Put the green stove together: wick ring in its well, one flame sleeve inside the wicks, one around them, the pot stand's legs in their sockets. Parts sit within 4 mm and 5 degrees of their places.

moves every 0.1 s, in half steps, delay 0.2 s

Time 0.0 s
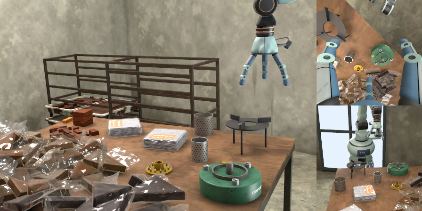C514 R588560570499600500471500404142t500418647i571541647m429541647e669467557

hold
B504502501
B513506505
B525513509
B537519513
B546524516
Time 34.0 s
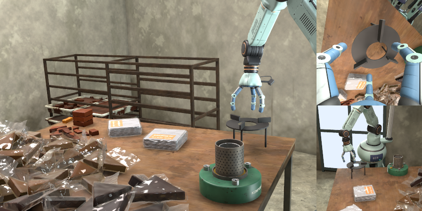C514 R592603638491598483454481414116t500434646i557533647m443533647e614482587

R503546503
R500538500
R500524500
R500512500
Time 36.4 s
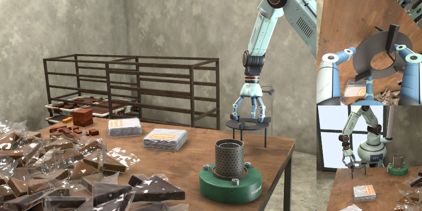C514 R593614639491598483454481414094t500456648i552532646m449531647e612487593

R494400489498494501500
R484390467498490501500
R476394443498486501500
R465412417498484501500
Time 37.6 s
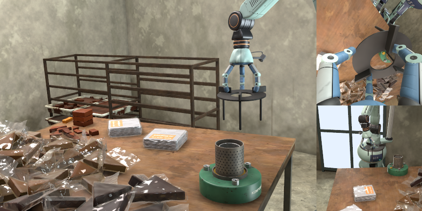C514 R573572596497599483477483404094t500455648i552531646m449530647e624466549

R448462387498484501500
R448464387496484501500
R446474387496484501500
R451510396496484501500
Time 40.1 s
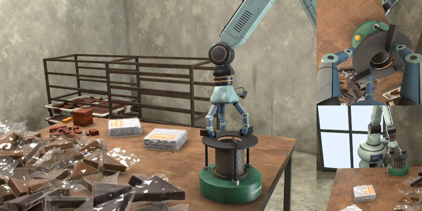C514 R550597546501598481504481402094t500455648i552531646m449530647e608471547

hold
hold
R500500500500500500500t500517497i493489500m502499500
Rt500506499i498496500m501500500
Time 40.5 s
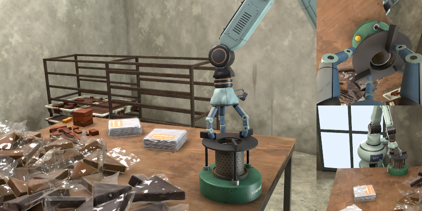C514 R550599546500598481504481402094t500455648i552531646m449530647e607472547

R500496500t500499500i501500500m499500500
R500494500t500496500i503501500m497500500
R500484500t500495500i505502500m495501500
R500470500t500476498i515507500m485507500
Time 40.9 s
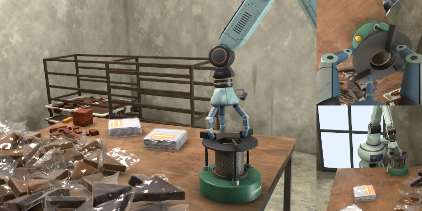C514 R550599546500598482504482402097t500453648i553533646m448531647e607472547

R504448501t500466497i516508500m484509500
R509430501t500475499m487507500
R525422500
R539426497t500496500
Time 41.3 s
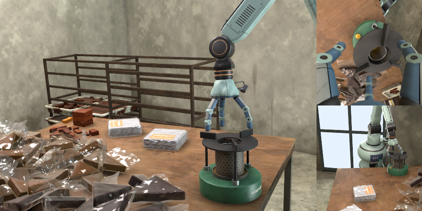C514 R551590546500598481504481402140t500425647i569540646m432539647e612469546

R544438498
R542456498t500499500
R531472498
R521482499
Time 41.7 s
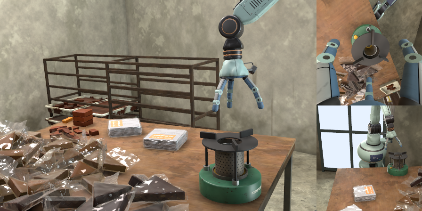C514 R557576545500598481504481402142t500418647i571541646m429541647e628464543

hold
R502498499
hold
R500500500
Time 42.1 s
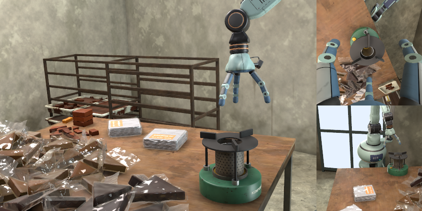C514 R563572545500598481504481402142t500418647i571541646m429541647e635463542

hold
hold
hold
hold
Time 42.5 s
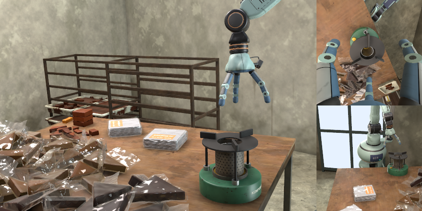C514 R563571545500598481504481402142t500418647i571541646m429541647e635463542

hold
hold
hold
hold
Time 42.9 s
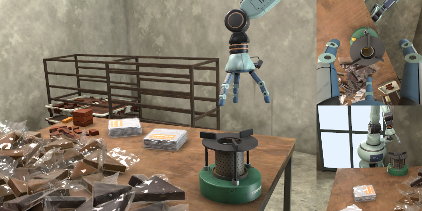C514 R563571545500598481504481402142t500418647i571541646m429541647e634463542

done
